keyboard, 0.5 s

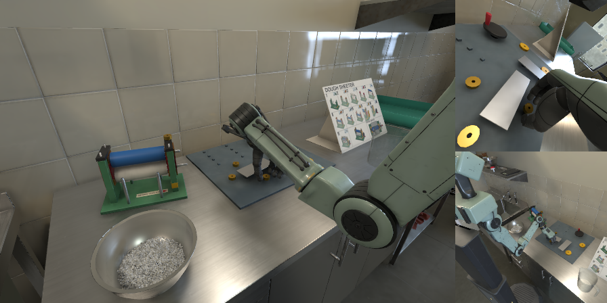R 128 414 653, 0 100 0, 78 0 63, 37, tips 19 28 149, 27 85 150, 5 84 150, -16 85 146. Base. Camera 448, -1 45 89, 100 2 0

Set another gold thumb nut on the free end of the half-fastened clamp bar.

> a1 f3 x10 thumb 0 7 0 index 0 -7 0 middle 0 -7 0 ring 0 -8 0
